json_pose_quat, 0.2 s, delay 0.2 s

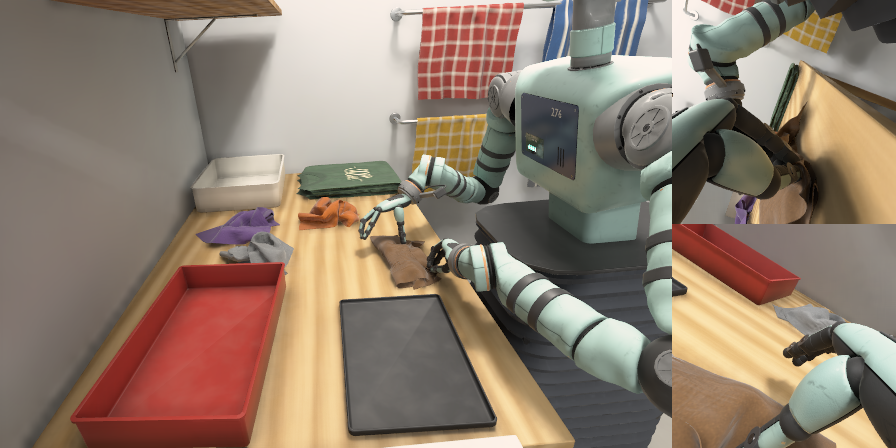R 403 -110 823, 21 36 -91, 97 4 24, 81, tips 13 -11 103, 18 88 105, 4 90 105. L 312 3 800, 35 -47 -81, 13 88 -46, 0, tips 11 -36 103, 15 -46 105, 4 -45 104. Base. Camera 551 714 1258, -4 -90 -43, -100 7 -5
{"right": {"position": [0.403, -0.110, 0.823], "rotation": [0.045, -0.660, -0.719, -0.210], "gripper": 0.081, "thumb": [0.013, -0.011, 0.103], "index": [0.018, 0.088, 0.105], "middle": [0.004, 0.090, 0.105]}, "left": {"position": [0.312, 0.003, 0.800], "rotation": [0.192, 0.020, 0.950, -0.246], "gripper": 0.000, "thumb": [0.011, -0.036, 0.103], "index": [0.015, -0.046, 0.105], "middle": [0.004, -0.045, 0.104]}, "base": [0.000, 0.000, 0.000]}

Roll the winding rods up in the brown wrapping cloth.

{"right": {"position": [0.396, -0.090, 0.824], "rotation": [0.043, -0.660, -0.720, -0.209], "index": [0.018, 0.089, 0.105]}, "left": {"thumb": [0.016, -0.058, 0.092], "index": [0.017, -0.030, 0.097], "middle": [0.004, -0.038, 0.101]}}
